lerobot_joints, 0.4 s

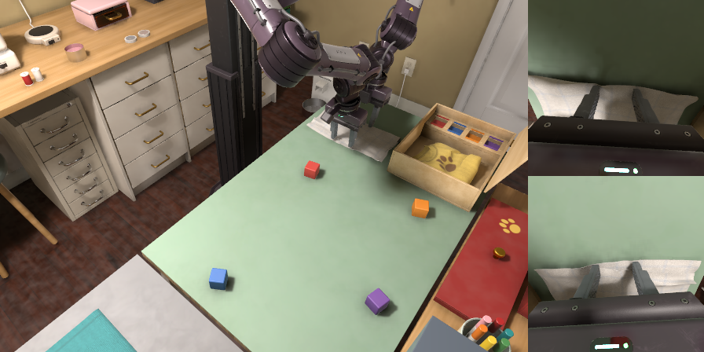R joints 64 21 -109 97 -56 -26 71, 331 -17 23, 0 12 -99, -100 3 0, 49. L joints 70 35 -118 104 -47 -22 61, 335 104 22, 0 -12 -99, 100 -3 0, 50. Torso joints 853. Base. Camera 688 -844 759, -44 54 -72, 79 62 -1
{"right_j1.pos": 63.5, "right_j2.pos": 21.3, "right_j3.pos": -109.5, "right_j4.pos": 96.8, "right_j5.pos": -56.0, "right_j6.pos": -26.1, "right_j7.pos": 71.3, "right_grip.pos": 45, "left_j1.pos": 70.0, "left_j2.pos": 35.0, "left_j3.pos": -118.2, "left_j4.pos": 104.3, "left_j5.pos": -47.4, "left_j6.pos": -22.0, "left_j7.pos": 60.7, "left_grip.pos": 46, "t1.pos": 853.1, "forward.pos": 0.0, "left.pos": 0.0, "turn_left.pos": 0.0}

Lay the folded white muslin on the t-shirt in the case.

{"right_j1.pos": 62.6, "right_j2.pos": 20.9, "right_j3.pos": -110.0, "right_j4.pos": 95.2, "right_j5.pos": -54.6, "right_j6.pos": -26.2, "right_j7.pos": 70.0, "right_grip.pos": 45, "left_j1.pos": 68.9, "left_j2.pos": 34.6, "left_j3.pos": -118.5, "left_j4.pos": 102.8, "left_j5.pos": -46.2, "left_j6.pos": -22.2, "left_j7.pos": 59.7, "left_grip.pos": 46, "t1.pos": 853.1, "forward.pos": 0.0, "left.pos": 0.0, "turn_left.pos": 0.0}
